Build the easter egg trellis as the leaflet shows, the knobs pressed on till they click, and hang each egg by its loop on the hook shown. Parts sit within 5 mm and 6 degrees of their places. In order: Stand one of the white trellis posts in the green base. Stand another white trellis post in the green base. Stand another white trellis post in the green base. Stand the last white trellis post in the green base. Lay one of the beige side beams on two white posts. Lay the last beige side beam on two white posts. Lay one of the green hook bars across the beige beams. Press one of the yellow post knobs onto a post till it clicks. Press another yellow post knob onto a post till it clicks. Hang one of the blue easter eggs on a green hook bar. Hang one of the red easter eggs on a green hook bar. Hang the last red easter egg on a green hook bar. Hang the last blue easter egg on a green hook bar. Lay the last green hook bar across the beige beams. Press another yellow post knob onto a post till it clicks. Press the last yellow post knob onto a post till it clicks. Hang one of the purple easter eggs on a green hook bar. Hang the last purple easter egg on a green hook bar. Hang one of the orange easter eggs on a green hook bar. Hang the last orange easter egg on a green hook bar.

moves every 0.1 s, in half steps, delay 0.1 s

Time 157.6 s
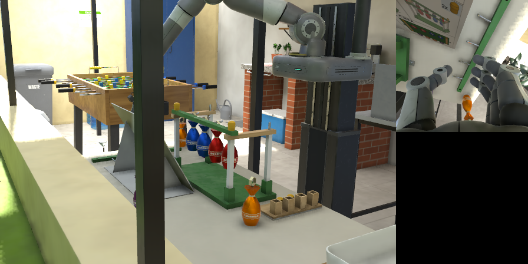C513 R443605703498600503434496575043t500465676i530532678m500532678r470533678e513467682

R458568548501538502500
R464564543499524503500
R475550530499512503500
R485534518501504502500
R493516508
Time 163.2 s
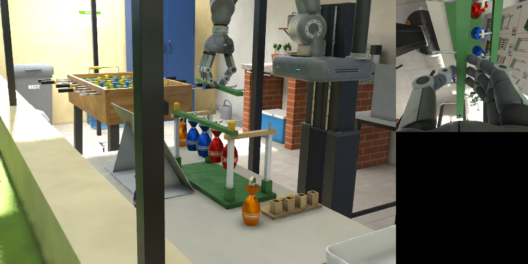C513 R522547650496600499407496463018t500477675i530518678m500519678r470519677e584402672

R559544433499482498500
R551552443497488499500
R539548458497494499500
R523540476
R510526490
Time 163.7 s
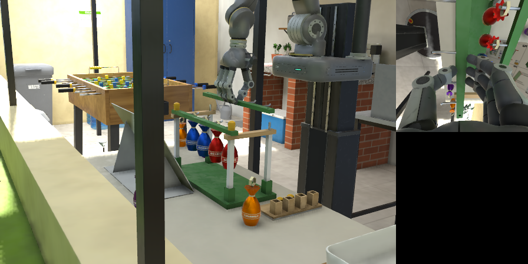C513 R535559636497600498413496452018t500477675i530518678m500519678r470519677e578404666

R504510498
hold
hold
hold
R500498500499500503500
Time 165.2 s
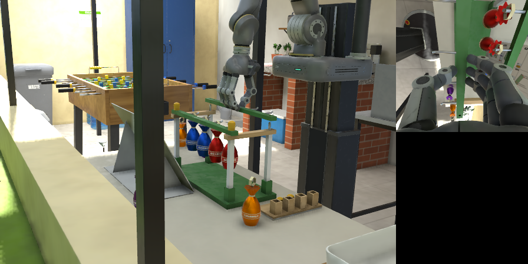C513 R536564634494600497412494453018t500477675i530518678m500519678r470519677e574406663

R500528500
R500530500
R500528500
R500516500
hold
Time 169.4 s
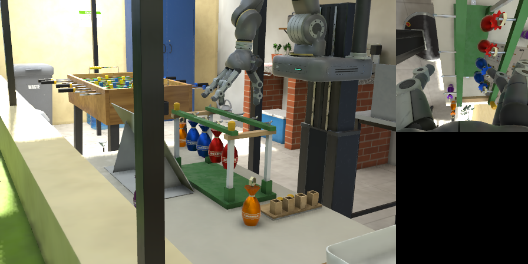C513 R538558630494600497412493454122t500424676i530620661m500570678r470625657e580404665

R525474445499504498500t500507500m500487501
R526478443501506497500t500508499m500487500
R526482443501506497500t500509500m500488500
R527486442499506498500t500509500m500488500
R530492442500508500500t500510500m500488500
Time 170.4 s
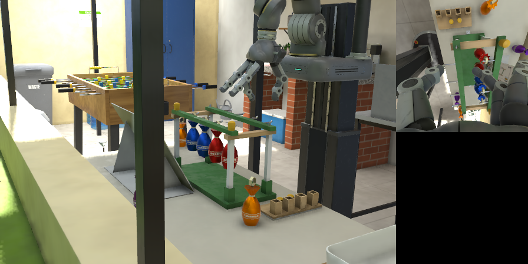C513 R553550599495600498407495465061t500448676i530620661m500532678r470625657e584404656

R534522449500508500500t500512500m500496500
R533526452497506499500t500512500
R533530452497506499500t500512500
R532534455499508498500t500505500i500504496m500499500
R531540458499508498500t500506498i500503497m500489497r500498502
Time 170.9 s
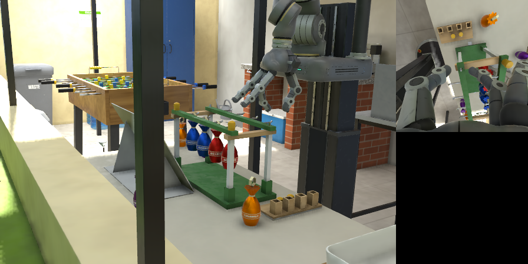C513 R563557584495600499404495472037t500465676i530620661m500525678r470625657e581409643

R531542460498506501500t500504500i500504496m500499500r500499500
R530544463498506501500t500505500m500502500
R528548468499508498500m500505501r500501499
R525552470499508498500i500503497r500503497
R523556476498508501500r500503497
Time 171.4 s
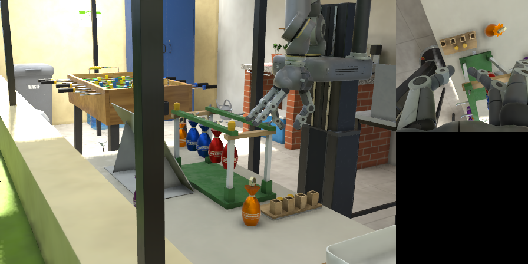C513 R571569573496600499402496479029t500471676i530620662m500524678r470620661e580417627

R522558481498508501500i500503497r500505496
R517560489499506498500i500506494r500503497
R511562494499506498500i500507494
R506564503498508501500r500505496
R505564509498508501500i500504497r500503497
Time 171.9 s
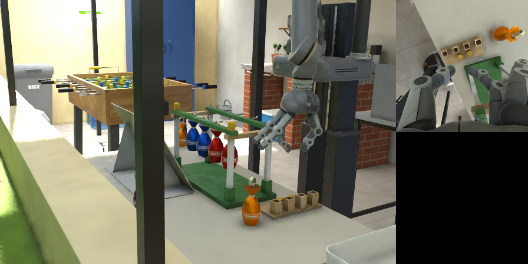C513 R576586569497600500401497486029t500472676i530619662m500524678r470620661e581429613

R501564511i500503497
R496562514500504500500r500505496
R495558516500504500500r500505496
R495556516498504501500
R496548514r500503497
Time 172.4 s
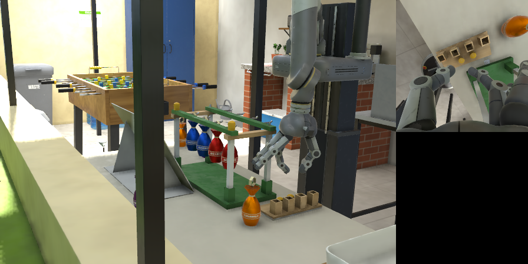C513 R576604572497600500400497491029t500472676i530624657m500524678r470622660e582441602

R497538511
R498526505
R499518503
R498508501
R498502501
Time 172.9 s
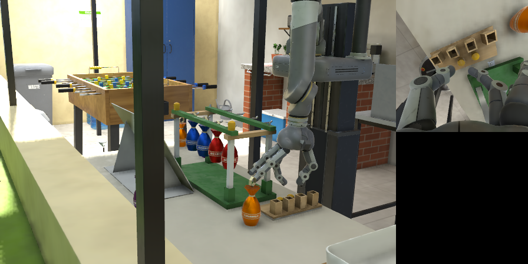C513 R576614574497600500400497493029t500472676i530625657m500524678r470625657e583448597

hold
hold
R501528502
R499554503
R499558503
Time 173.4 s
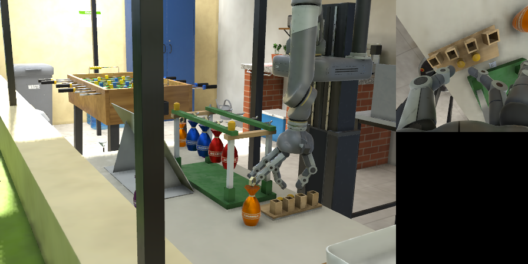C513 R575618575497600500400497492029t500472676i530625657m500524678r470625657e583451595

R500548500
R501528502
hold
hold
R502500499500500500500t500503500m500497500
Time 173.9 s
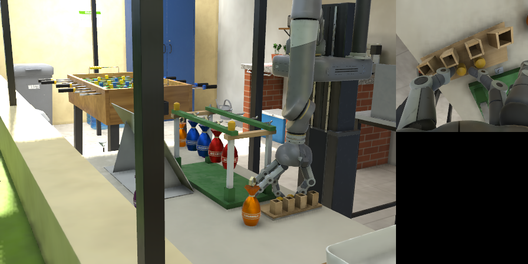C513 R575627575497600500400497492028t500473676i530625657m500524678r470625657e582460591

Rt500504500m500496500
Rt500504500m500496500
Rt500504500m500496500
Rt500504499i500499501m500493498r500499501
Rt500513495i500493506m500478491r500494505
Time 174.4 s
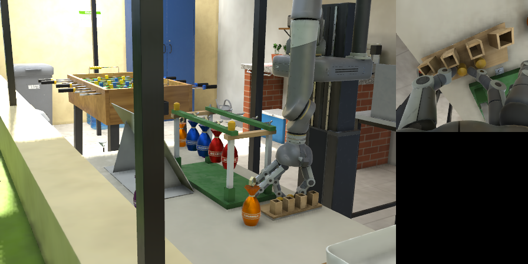C513 R575627574497600500400497492022t500477676i530625657m500522678r470625657e582460591

Rt500521490m500466483r500493506
Rt500523490i500492506m500466483r500492506
R501496502t500523490i500492506m500466483r500492506
R500480500t500523490i500492506m500465482r500492506
R500458500t500524490i500492505m500464482r500492505
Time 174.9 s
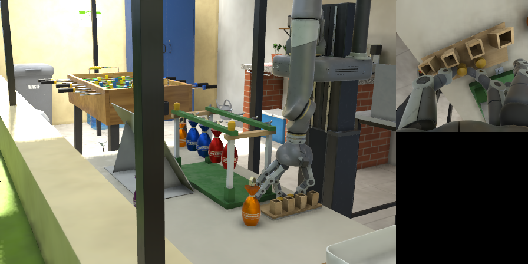C513 R575626575497600500400497492018t500478675i530614665m500519677r470614665e583460591

R500434500500494500500i500492505r500492505
R500416500500486500500i500492505r500492505e487426546
R502404495500476500500t500523490i500492505m500465482r500492505e481420556
R501402493500464500500i500492505r500492505e477420563
R502400492502456499500e474426569
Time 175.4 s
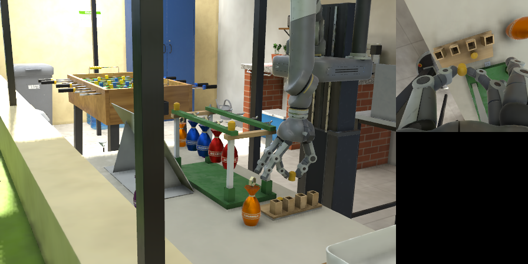C513 R576604574497600498402496478018t500478675i530602673m500520677r470602673e581443601

R502400492502454499500
R501400493502452499500
R500400496502450499500
R496402500502450499500
R487402509502452499500
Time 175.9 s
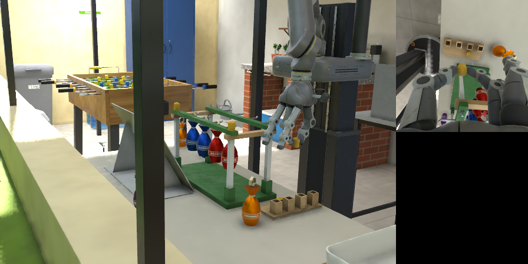C513 R576576572497600497422496437018t500478675i530598676m500520677r470598675e576423621

R477408524502452499500
R467418539502452499500
R455438555504452498500
R446460564504456498500
R448496563501466497500
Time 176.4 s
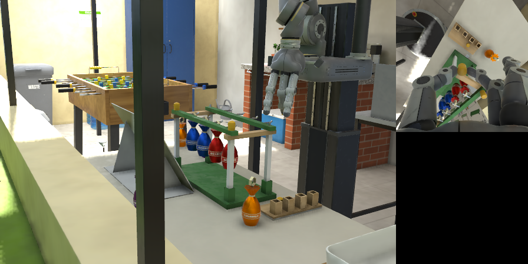C513 R567555582498600497459496409018t500478675i530598676m500520677r470598675e574411646

R456524554501478497500
R473536533502490499500
R487532514503496501500
R497518504
R499506503
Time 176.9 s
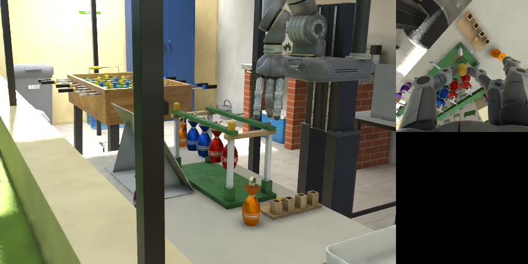C513 R559561592500600497473498404018t500478675i530598676m500520677r470598675e568411651

hold
hold
R501504502
R500508504
R500514504
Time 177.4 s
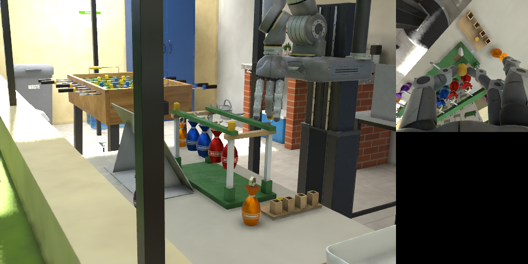C513 R559562593500600498473498404018t500478675i530598676m500520677r470598675e568411650

R501520502
R500522500
R500522500
R500520500
R500518500
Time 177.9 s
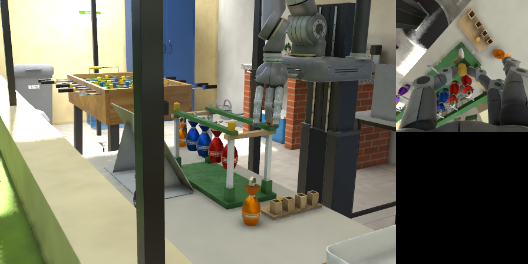C513 R559567593500600498473498404018t500479675i530598676m500520677r470598675e565414647

R499518503
R499512503
R500500500
R500488500e499494514
R500488500
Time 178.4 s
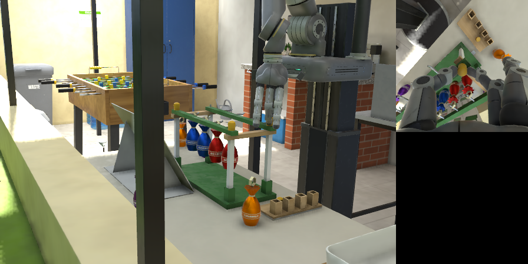C513 R559567593500600498472498404018t500479675i530598676m500520677r470598675e565414646

hold
R500496500
hold
hold
R501500502
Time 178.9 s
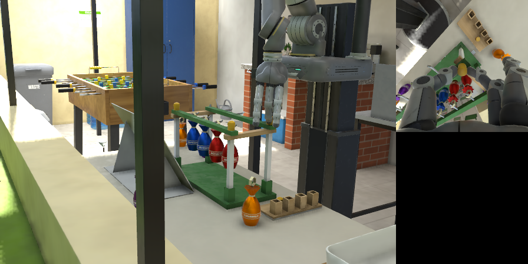C513 R559566593500600498473498404018t500479675i530598676m500520677r470598675e565414647

R500504500
hold
R500500500
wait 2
Rt500500498i500508495m500489495r500496502
Rt500487500i500514492m500508500r500500499
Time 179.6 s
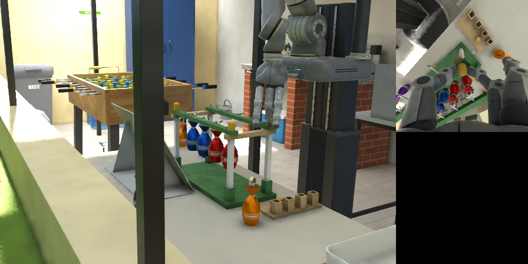C513 R559567593500600498473498404018t500479675i530598676m500520677r470598675e565414647

Rt500486499i500515491m500507499r500485506
Rt500486499i500514490m500508499r500484506
Rt500497501i500509493m500505501r500484506
Rt500504501i500509493m500501501r500484505
Rt500507502i500510492m500500502r500484504
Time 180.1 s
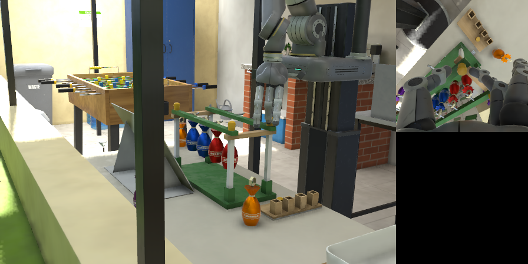C513 R559567593500600498473498404040t500464674i530617664m500527676r470582682e565414647

Rr500484503
Rm500499501r500483503
Ri500503497r500483502
Rt500501500r500483501
Rr500483500
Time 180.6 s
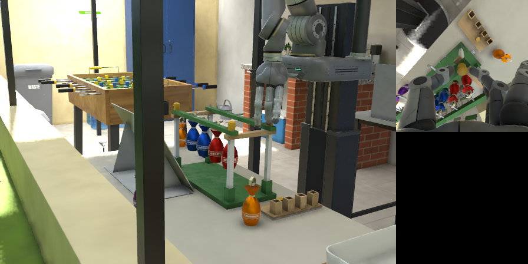C513 R559567593500600498473498404033t500471676i530625657m500527678r470557687e565414647

R500496500r500483500
R500476500r500484499
R498452496500498500500r500484498
R493440479499484498500r500484497
R490442457501468497500r500484497
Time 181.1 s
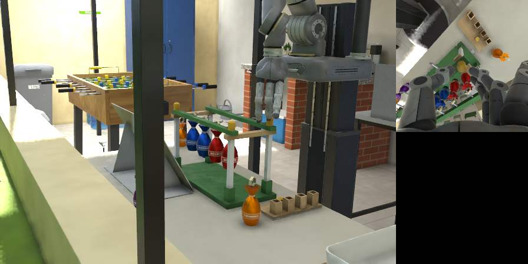C513 R559561593499600497473497404032t500471676i530625657m500527678r470531686e567411651

R493468445500454496500r500484496
R500498441500442496500r500485495
R507518450500436496500r500485495
R515530460502436495500r500485494
R518536467502436495500r500486493
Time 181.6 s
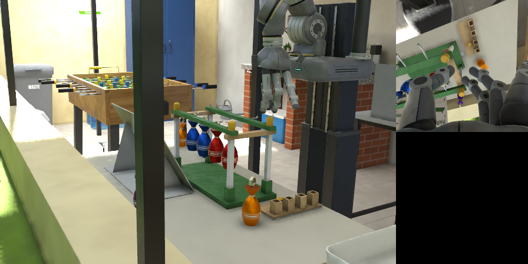C513 R558555580504600498519497402032t500471676i530625656m500527678r470508680e560415650

R518542470501438497500r500486493
R516546475501438497500r500489493
R514546481501436497500r500492494
R510548485503438496500r500495495
R509550488504438498500r500496496
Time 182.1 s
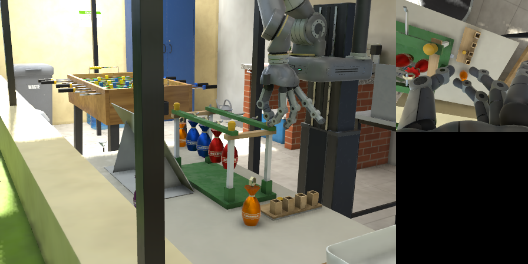C513 R563567572508600504573497432032t500471676i530625656m500527678r470488670e548428638

R509552491504438498500r500496496e475550463
R509552491504438498500r500497496e480550463
R507550492502438499500r500497496e490546460
R505550493503436501500r500498496e496542459
R507552496504436503500r500498496
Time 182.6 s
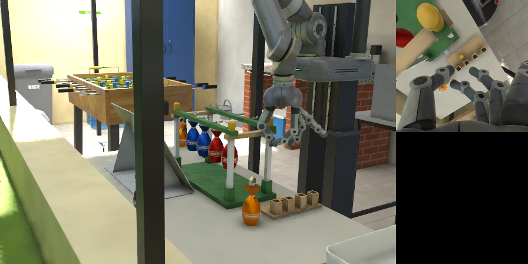C513 R565582569505599512599496486032t500471676i530625656m500527678r470483663e542442627

R504554495504438503500r500498496
R504560498505438502500r500498496
R505566497503440501500r500498496
R504578498501456502500r500498496
R504584498501476502500r500498496
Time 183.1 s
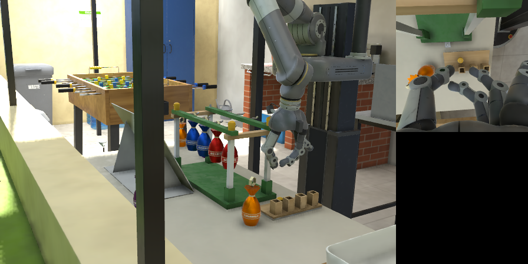C513 R566598568496598517589496546032t500471676i530625656m500527678r470479657e543455615

R502570499500490500500r500498495
R500546500498496501500r500498495e497536486
R498520501r500499495
R500504500r500499495
Rr500499495
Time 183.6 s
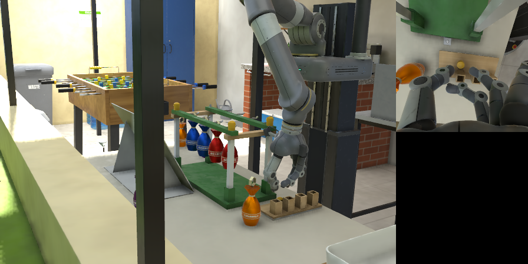C513 R566614568493598517583496556032t500471676i530625656m500527678r470476649e544467608

Rr500499495
R501504502r500499495
R501526502r500499495
R501550502r500499495
R500556500r500499495
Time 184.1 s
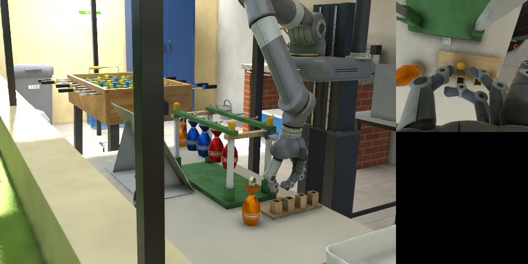C513 R567618568493598516583497556032t500471676i530625656m500527678r470474640e544469608

R498548501r500499495
R500526500r500499495
Rr500500495
Rr500500495
Rr500500495
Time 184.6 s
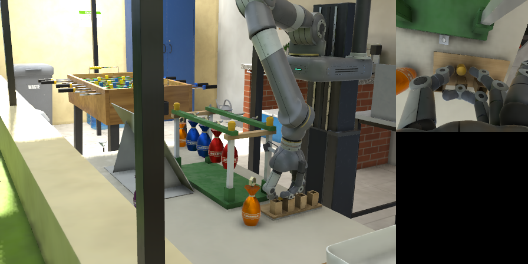C513 R567626568493598516583497556032t500471676i530625656m500527678r470473632e545476604

Rt500504500m500492500r500500495
Rm500493501r500500495
Rm500493501r500500495
Rm500491500r500501495
Rm500490499r500501496
Rt500502499m500490498r500501496
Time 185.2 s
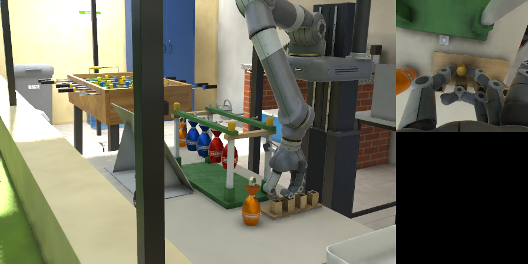C513 R567626568493598516583497556022t500474676i530625656m500519679r470474624e545476604

R500502500t500504499m500488497
Rt500506498m500486495
Rt500509497m500485494r500500499
Rt500511497
Rt500513496
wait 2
R501474502
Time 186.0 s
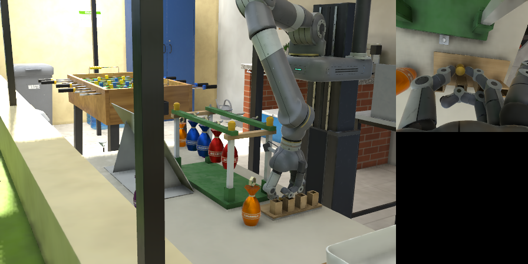C513 R567626568493598516583497556018t500474676i530625656m500516680r470475619e545476604

R501446502
R500428500
R500426500e495446528
R500434500
R500450500
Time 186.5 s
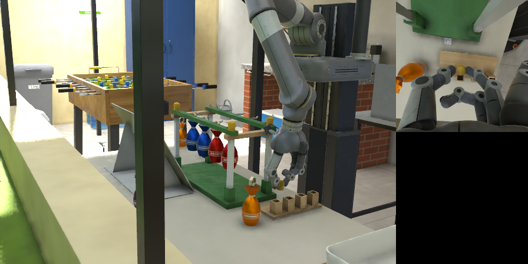C513 R567610568493598516583497556018t500474676i530625656m500516680r470475619e544465609

R500472500
R500492500
hold
hold
R492478507500502500500t500501500i500502498m500497499
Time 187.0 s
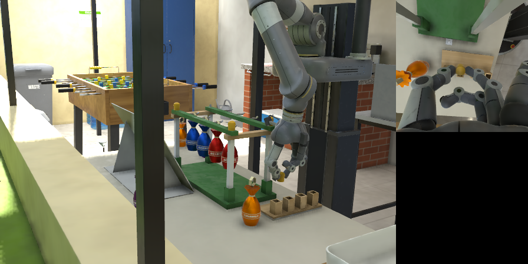C513 R567605568493598516583497556018t500474676i530625656m500516680r470475619e544460612

R483454511500504500500t500501500i500501499m500499500
R474428512500512500500t500501500i500501500m500499500
R470410512500522500500t500501500i500501500
R464402513502534499500
R462404518502546499500e491442567
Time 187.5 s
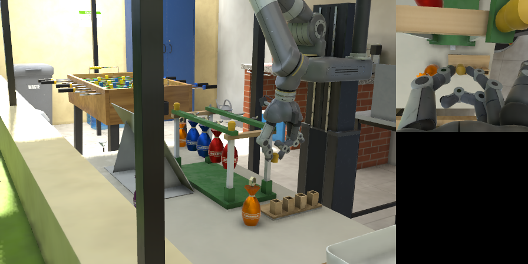C513 R561588571495598516589497545021t500473677i530626656m500518680r470475619e543448621

R460408527502556499500i500499501m500502498r500516533
R460412536502560499500t500502499m500501498r500568563
R459418545502562499500m500500498r500602554
R458426557502564499500t500504499m500495498r500633501
R458436569502564499500t500508497i500497502m500486495r500590479
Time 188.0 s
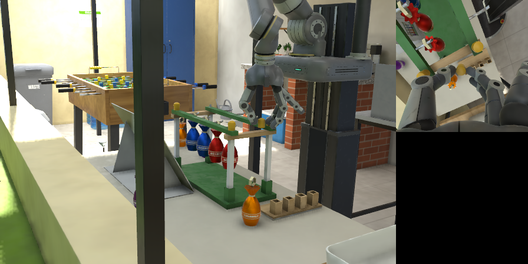C513 R550563580504598517600497492022t500474676i530625656m500520679r470552684e544431641

R458446578502564499500t500514495i500494505m500477491r500541483
R459456584502562499500t500520492i500493506m500470486r500500501
R460464588502562499500t500519493i500492506m500472487r500492505
R461472592500562500500t500518493i500492506m500474488r500492505
R462478594500562500500t500517494i500492506r500492505
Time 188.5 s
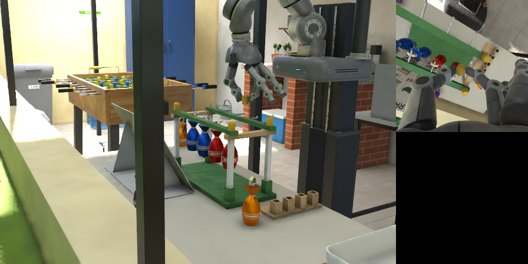C513 R539550603513599511577497436017t500476676i530616664m500517678r470609668e552417663

R463482595502562499500i500492505m500475489r500492505
R465486594501562497500t500516494i500492505m500476489r500492505
R466492596501562497500i500492505r500492504e535482547
R465496599502562499500i500492505m500476490e531484540
R467500598502560499500i500492504r500496502e529486532
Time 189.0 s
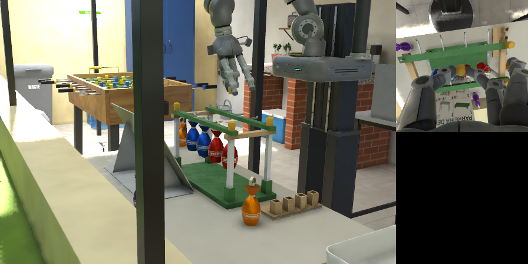C513 R529546629518598501526496403018t500476676i530604672m500517678r470598675e564409678

R468504595502560499500e523490529
R466510596503560501500e515496528
R465514599501560502500t500515495i500496501m500477490r500499500
R466522596500552500500i500497501r500499500
R465530594502542499500
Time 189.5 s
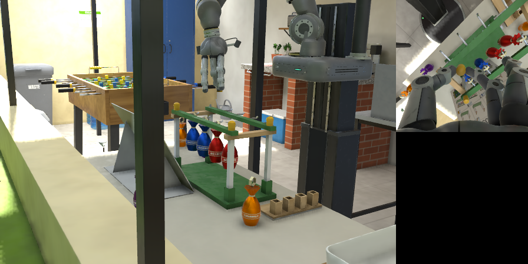C513 R519549657516598491468496405018t500476676i530595676m500517678r470595676e569407687

R468538586502530499500m500478491
R473542572501520502500
R482540546501510502500
R490534524
R496518509
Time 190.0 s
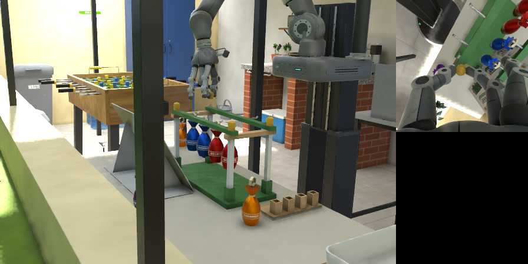C513 R512559675514598487448497415018t500476676i530595676m500517678r470595676e561412697

R500504500
hold
R502500499
hold
R500502500504500498500
